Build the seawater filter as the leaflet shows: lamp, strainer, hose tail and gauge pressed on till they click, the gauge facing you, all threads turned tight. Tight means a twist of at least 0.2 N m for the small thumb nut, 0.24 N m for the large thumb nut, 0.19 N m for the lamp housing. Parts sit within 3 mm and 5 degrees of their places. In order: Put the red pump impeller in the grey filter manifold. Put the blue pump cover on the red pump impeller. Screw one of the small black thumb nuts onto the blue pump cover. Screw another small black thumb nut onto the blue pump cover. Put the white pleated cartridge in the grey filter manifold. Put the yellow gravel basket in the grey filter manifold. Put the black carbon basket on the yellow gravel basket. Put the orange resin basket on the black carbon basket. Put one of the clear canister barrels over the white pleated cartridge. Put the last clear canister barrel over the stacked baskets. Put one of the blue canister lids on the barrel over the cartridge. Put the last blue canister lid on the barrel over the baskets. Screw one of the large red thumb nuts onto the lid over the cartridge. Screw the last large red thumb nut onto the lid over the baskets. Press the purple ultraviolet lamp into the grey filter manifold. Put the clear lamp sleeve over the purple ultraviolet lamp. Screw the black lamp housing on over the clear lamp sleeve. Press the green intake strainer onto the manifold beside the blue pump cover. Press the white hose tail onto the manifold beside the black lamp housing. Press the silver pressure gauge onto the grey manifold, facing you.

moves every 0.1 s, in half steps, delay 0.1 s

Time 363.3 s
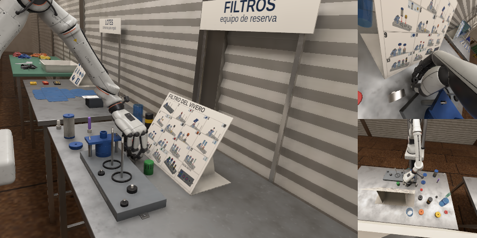C517 R463621504499600500589500454018t521546676i534585678m509585678r486557593l470556583e385479465

Ri499493498m500494498r500500496l501501496
Rr500500496l501501496
Rt502510497r500500496
Rr499501496l500501497
Rr499501496l500501497
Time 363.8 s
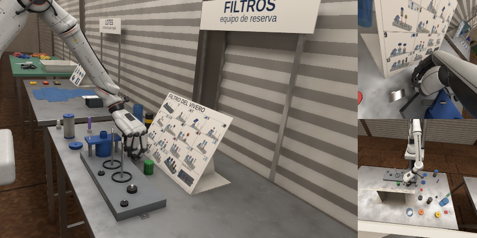C517 R463621504499600500589500454015t521548676i534585678m509584678r487557586l470557577e385479465

R499494498
R499476498t503510498r500501496l500501497
R497452495
R496430493
R492416491500498500500r499502499l500501499
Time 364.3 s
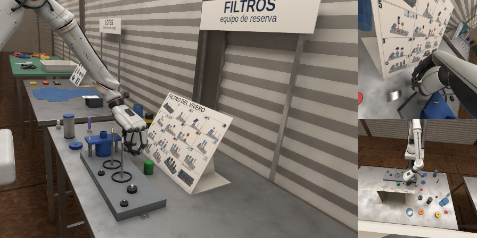C517 R462614503500600500589500454015t521548676i534585678m509583677r486558581l469559573e383476462

R482410491
R470412487500500500500
R459424484i498492497r500502499
R450442486
R449466488
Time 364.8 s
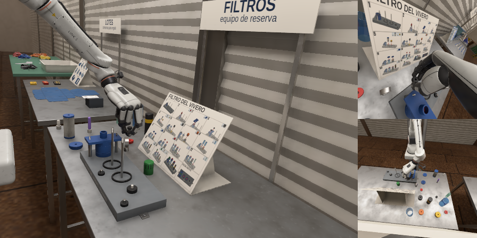C517 R455592500501600501589500454014t521548676i534585678m509583677r486560580l469560572e371466449

R453484491
R461496491
R473500494
R485500496
hold
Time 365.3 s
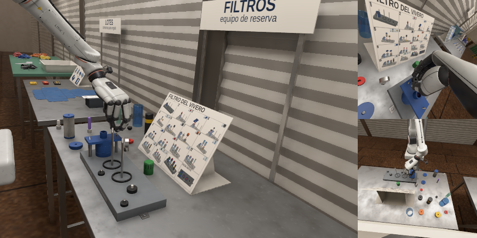C517 R445589499501600500589500454014t521548676i534585678m509582677r486561579l469560572e363463443

Rt503511497m499498499
R501500498
hold
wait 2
R500498500
R499500504
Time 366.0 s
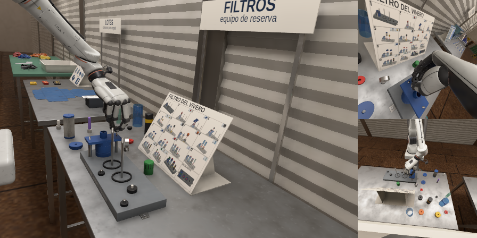C517 R445589498500600500589500454015t522548676i534585678m508583677r486561579l469560572e363463443

R496502507501500498500
R496502507
R496502505
R498502506
R498502508
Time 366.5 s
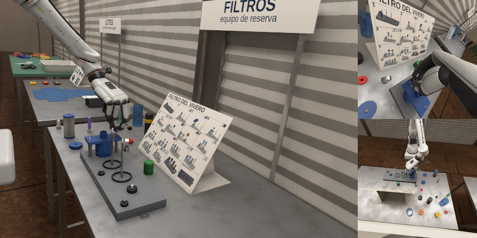C517 R444590500501600500589499454015t522548676i534585678m508583677r486561579l469560572e363464444

R496500507501500498500
R497502503
R501504498
R502506494
R502506492
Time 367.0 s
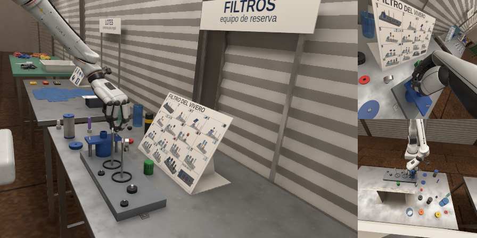C517 R444591502502600500589499454015t522548676i534585678m508583677r486561579l469560572e364464446

R500504494
R499502496
R501502498
R500504500
R500508500
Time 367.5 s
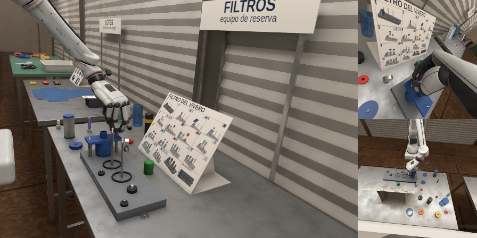C517 R444592501502600500589499454015t522548676i534585678m508583677r486561579l469560572e364464446

R498510499
R498510499
R498508499
R499498498
hold
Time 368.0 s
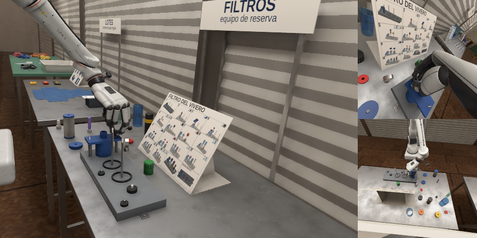C517 R444594501502600500589499454015t522548676i534585678m508583677r486561579l469560572e365465447

R500500500
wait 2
Rt501510497m501497499
Rt501511497i498491498
R498500499500510500500t502520493i497486496m500492497r500500501l501499501
R499500502500526500500t504529489i496482494m500488495
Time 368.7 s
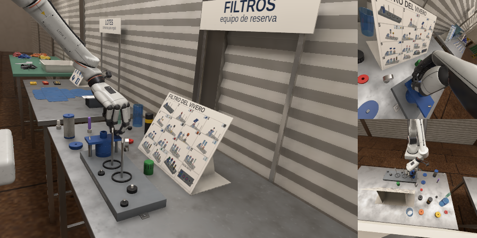C517 R444594501502600500589499454015t521548676i534585678m509584677r486561579l469560572e365465447

R499500502500530500500t504529489m499487494l501500500
R498500499500524500500t504526491i497484494m500488495r500500499
R498500499500524500500t502512497i499493498m500495498r500500499
R500500500499530502500t500499500i500501500m501500500l500499500
R509500492501524502500m500501500
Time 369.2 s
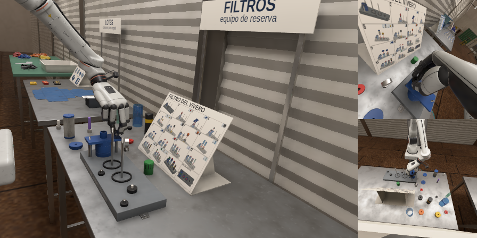C517 R444594502502600500576498435014t520549676i534584678m509584677r486561580l469559573e368467453

R520500483501510504500t501498500i500502500m500501500
R525498484t501499500i500503500m500503500
R527498493t502501499i500504500m500504500
R530500498500500500500t504502498i500507500m500507500r500500504l500500504
R533500495t506505498i500505500r500498505l501499504
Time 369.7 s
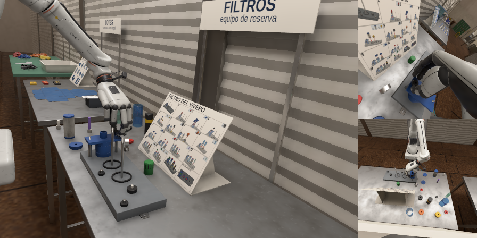C517 R448594500500600500568500427030t517536678i534588678m509587677r486561580l469559573e372469455

R530500484t505507498r500497510l501498508
R521498471t502508499l501498507
R509498463t500507499r499500505l500500504
R494498461t498506499r500500503l500500502
R478498467t495503499r500500503l501500502
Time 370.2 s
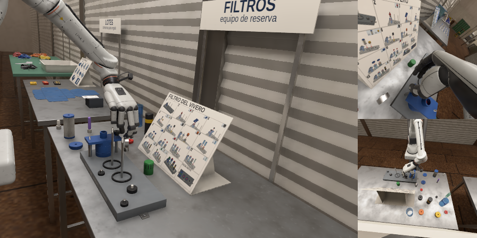C517 R454594497500600501568501427031t527541676i534593678m509593678r486558590l469556582e374469454

R467498476t493499500
R464498494t493496501r500499502
R466500509t494493502l500499501
R476500520t497490503
R488498528t500488503
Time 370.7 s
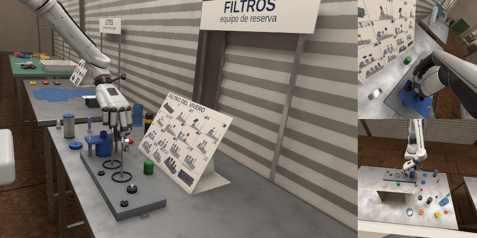C517 R448594492500600501568500426023t520548674i534593678m509593678r486557594l470556584e370467450

R501500527t502489502
R511498526t505492502
R517498520t507496501
R521498512t507500500
R526498503t505503499
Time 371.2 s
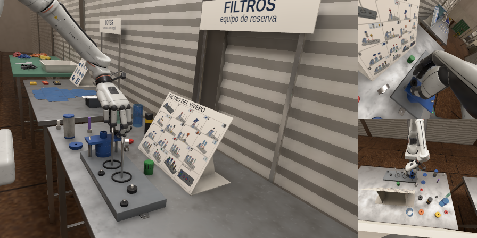C517 R447594499500600500568500427039t519532678i534593678m509593678r486557594l469555585e371468454

R526498495t503504499
R523498484t502506499
R518498474t500506499
R507498467t498507499
R494498463t496507499
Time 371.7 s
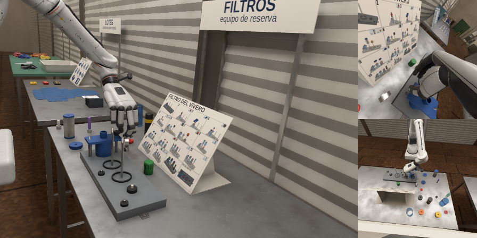C517 R454594498500600500568500427037t526534677i534593678m509593678r486557594l469555585e374469455

R478498467t494505499
R465500476t491502500
R462498495t492497501
R466500511t494494501
R475500522t496491502
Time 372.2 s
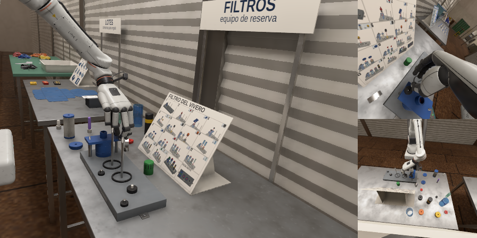C517 R449594492500600501568500426023t521548675i534593678m509593678r486557594l469555585e370467450

R486500527t500489502
R498500529t503490502
R507500525t506492502
R517500520t508496501
R521498514t508500500
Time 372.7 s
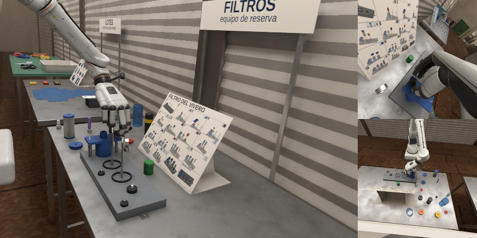C517 R446594498500600500568500427037t515535677i534593678m509593678r486557594l469555585e371468453

R526498505t507503500
R526498495t505506499
R525498486t502506499
R518498474t500507499
R507498467t498505499
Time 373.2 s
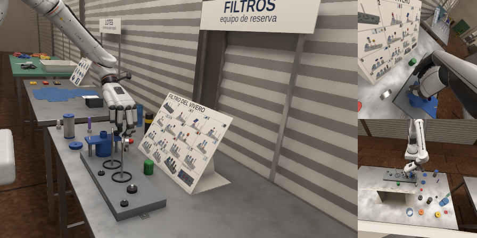C517 R453594499500600500568500427036t525536677i534593678m509593678r486557594l469555585e374469455

R493498465t497505499
R478498469t494503499
R465500477t492501500
R462498495t492497501
R466500509t494493502
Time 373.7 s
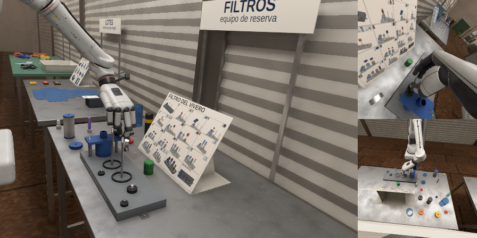C517 R451594492500600501568500426025t524546675i534593678m509593678r486557594l469555585e371467450

R475500522t495490502
R485500529t499489502
R498500529t502489502
R507500527t506491502
R515500521t508496501
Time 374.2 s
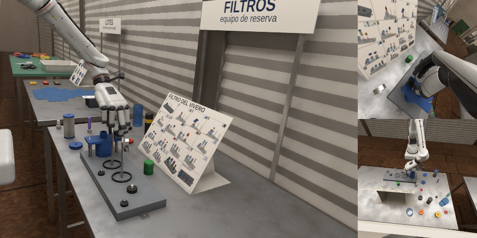C517 R446594497500600500568500427034t514538676i534593678m509593678r486557594l469555585e370467452

R521498514t508500500
R526498505t506503500
R526498497t503505499
R519498493t501507499
Rt500506499
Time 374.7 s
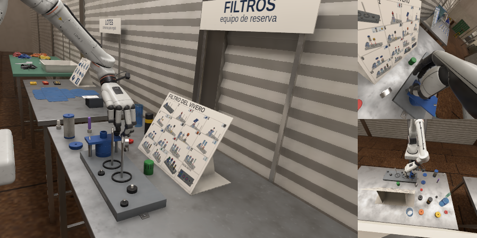C517 R452594500500600500568500427038t524534678i534593678m509593678r486557594l469555585e373469455

Rt499506499
R499498498t498506499
Rt497505499
R503498488t496504499
R509498476t496503499
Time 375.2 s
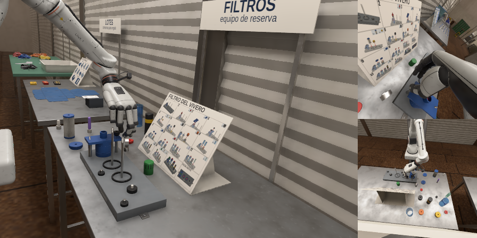C517 R453594500500600500568500427032t525539677i534593678m509593678r486557594l469555585e374469455

R505500466t495502499
R492500462
R478498467t493500500
R467498478t493497501
R464500496t495495501
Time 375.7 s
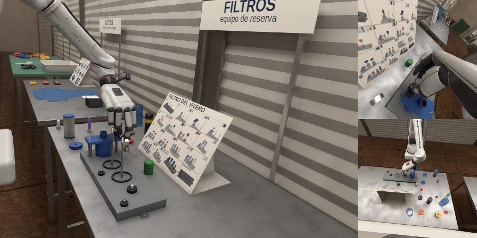C517 R452594492500600501568500426026t521545675i534593678m509593678r486557594l469555585e372467451

R466500511t496492502
R475500522t498491502
R488500528t501491502
R501500527t504492501
R509498526t506494501
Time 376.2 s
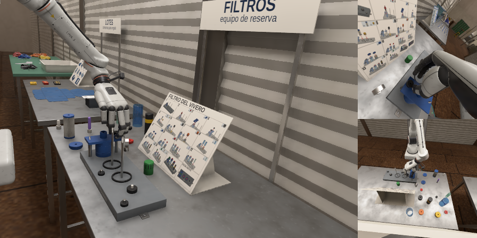C517 R446594496500600500568500427033t515539676i534593678m509593678r486557594l469555585e370467452

R517498521t508498501
R521498514t508502500
R526498505t506504500
R526500495t503506499
R523498486t501506499
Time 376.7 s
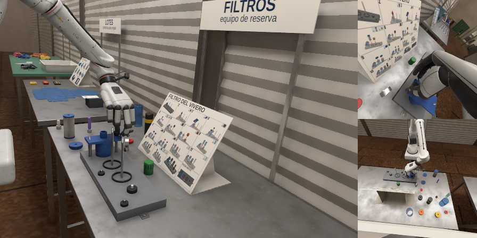C517 R451594500500600500568500427039t523533678i534593678m509593678r486557594l469555585e373469455

R518498474t500507499
R507498467t498506499
R494498463t497506499
R478498469t494504499
R465500476t492501500
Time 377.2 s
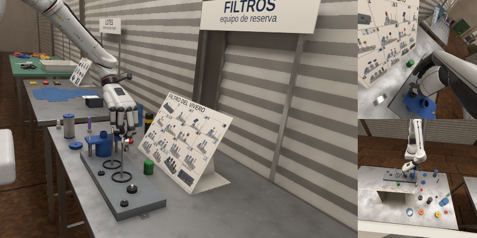C517 R453594494500600500568500426028t527543676i534593678m509593678r486557594l469555585e373468453

R464498496t493497501
R468500512t495494501
R475500522t497491502
R486500527t500490502
R498498529t503490502
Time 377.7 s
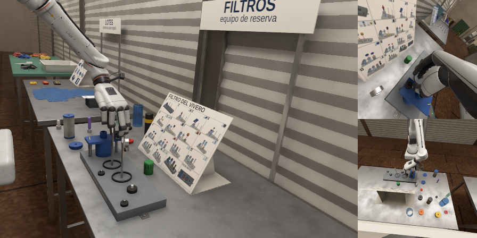C517 R446594494500600500568500427027t516545675i534593678m509593678r486557594l469555585e370467451

R509498527t506491502
R517500521t508495501
R521500514t508500500
R526500505t507503499
R528500496t504506499
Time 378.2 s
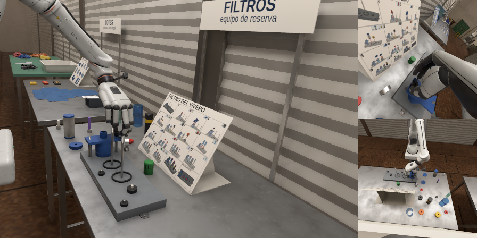C517 R449594500500600500568500427039t522533678i534593678m509593678r486557594l469555585e372469455

R525498486t502506499
R518498474t500507499
R505498466t498505499
R491498464
R478498469t494503500
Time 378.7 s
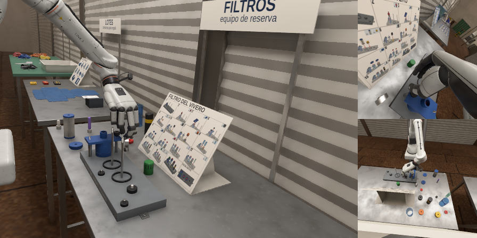C517 R454594495500600501568501427032t529540676i534593678m509593678r486557594l469555585e374469454

R467498478t490500500
R464496496t492497501
R466500511t493493501
R473500521t495490502
R486500527t498490502
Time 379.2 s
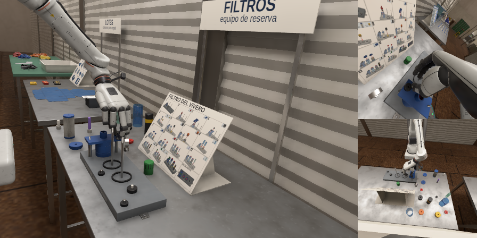C517 R447594493500600500568500427027t517545675i534593678m509593678r486557594l469555585e370466450

R498500529t502490502
R507502525t504493502
R515500521t507496501
R521500514t507500500
R526498505t507504500
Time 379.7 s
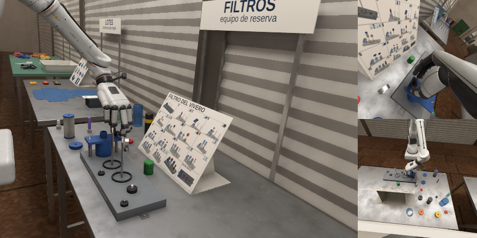C517 R448594500500600500568500427040t518532678i534593678m509593678r486557594l469555585e371468454

R526498495t504505499
R523498486t502507499
R518498474t500508499
R507498467
R492500462t496506499
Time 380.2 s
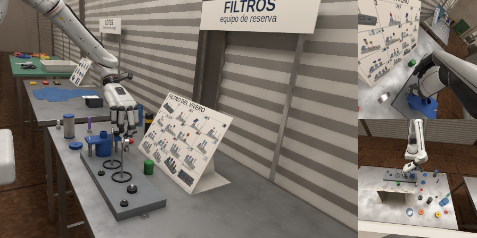C517 R454594497500600500568500427034t526538677i534593678m509593678r486557594l469555585e374469455

R478500469t495503499
R465500476t491502499
R462498493t492498500
R466500511t494494501
R475500522t495492501
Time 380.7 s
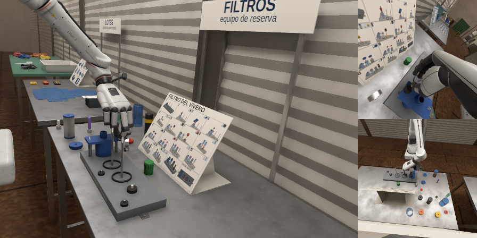C517 R448594492500600501568500426024t520547675i534593678m509593678r486557594l469555585e370467450

R486500527t500491502
R490502535t503493502
R489502545t506492502
R492502535t507494502
R496502515t504499500
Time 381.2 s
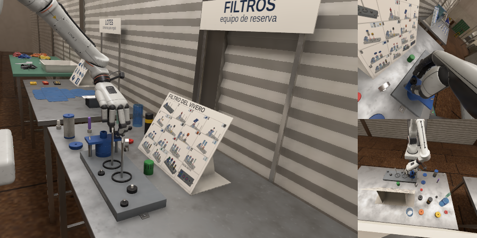C517 R445594501500600500568500427034t520537677i534593678m509593678r486557594l469555585e370468454

Rt501502500
Rt500504499
hold
R499498498500488500500
R499498498500472500500
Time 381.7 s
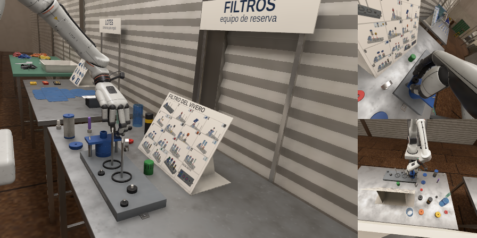C517 R444595502500600500569500427032t521540676i534593678m509593678r486557594l469555585e371469455

R499498496500450500500
R497496495502430501500
R497496495502432499500
R497496495502448499500
R497498497502470499500
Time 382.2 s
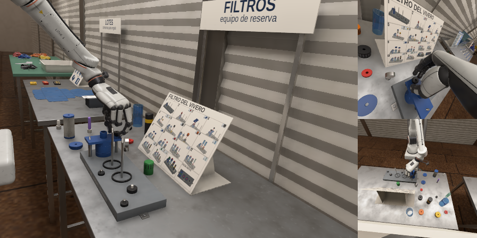C517 R444595502500600500596500471032t521540676i534593678m509593678r486557594l469555585e364464445

R499498498
hold
Ri500498500
Rt500504500i500494500m500496500
hold
Rt500504500i500494499m500496500
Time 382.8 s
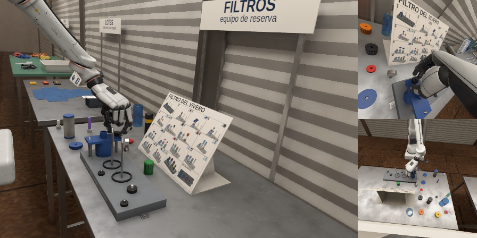C517 R444595502500600500598500479030t521540676i534591678m509592678r486557594l469555585e363463442

Rt500504500i500494499m500496500
Ri500499500m500496500
Rt500504500m500499500
Rt500504500m500501500
Rt500502499i499497499m500498499
Rt501513496i498491497m500492497r500501497l501501498
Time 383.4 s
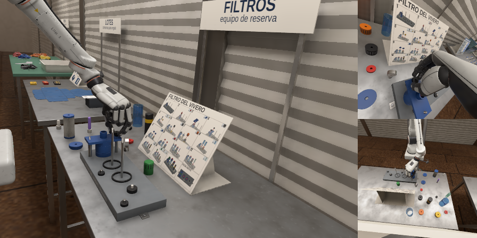C517 R444595502500600500598500479019t522547677i534587678m509588678r486557594l469555585e363463442

Rt502523491i497485495m499486494r500500496l501501496
Rt502522493i498487496m499488495r500500496
Rt501519494r500500496l501501496
Ri498489497m500489496r500500496l501501497
Rt501520493i498489496r500500496l501501497
Rt502523492i498487496m500487495r500501496l500501497
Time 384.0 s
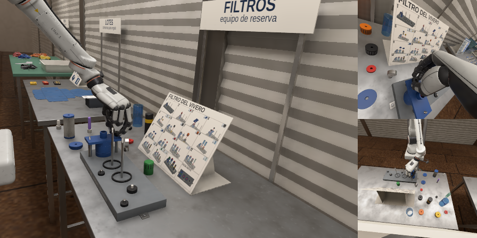C517 R444595502500600500598500479015t522549676i534585678m508586677r486557588l470557579e363463442

Rt501519493i498489496m499489495r500501496l500500497
Rt501519494r500501496l500501497
R499498498500510500500r499501496l500501497
R499498498500526500500t502522493i497488496m500488495l500501497
R501498498500536500500t502525491i497487495m500487494r499502498l500501498
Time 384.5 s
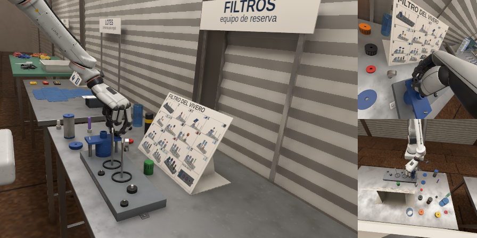C517 R444595502500600501597500476015t522549676i534584678m508586678r486558582l470558574e363463442

R501498498498540501500t503528490i497485495m500485494
R499498498498542501500t504524492i498488496m499486494r500502499
R499500498500540500500t505521493i498490497m499487495r500502499
R499500498500540500500t506524491i498489496m499485493
R499500498500540500500t506527490i497488495m499483492
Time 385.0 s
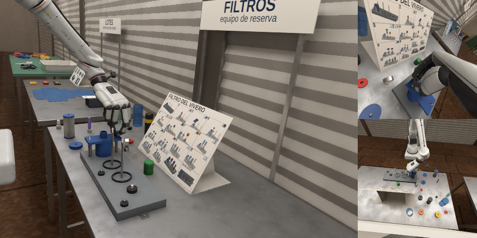C517 R445595502500600500582500443014t519549676i534583678m509587678r486560580l469560572e367466451

R499500498500540500500t507528490
R499500498499540502500t507527490m498482492
R499500498499540502500t508527490
R499500498500540500500
R499498496500540500500
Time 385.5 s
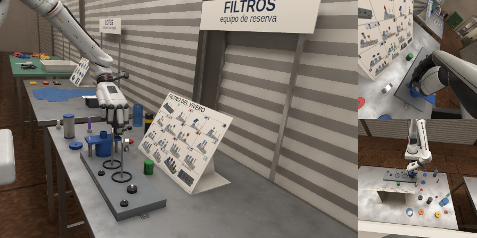C517 R445595502500600501556500417013t518551675i533582677m508587678r486561579l469560572e373470458

R499500496499540502500
R499500496499540502500
R499500498500542500500t511526491i498488496
R499500498500542500500
R499500498500542500500
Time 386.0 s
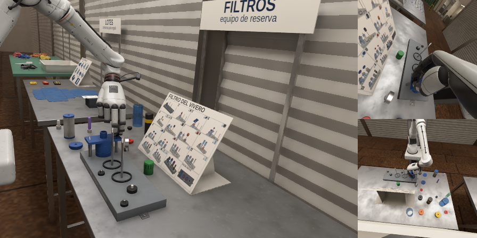C517 R445594502500600501522500402011t517552675i534581677m508587678r486561579l469560572e379475464

R499502498499532502500
R499502496499520502500t512524491m500481492
R499502498500516500500t512519493i497491496m500483492
R497504497500514500500t512514495i497494497m500486493r500500501l500499501
R499506498499512502500t510509497i498497499m500489495r500499502l501499502
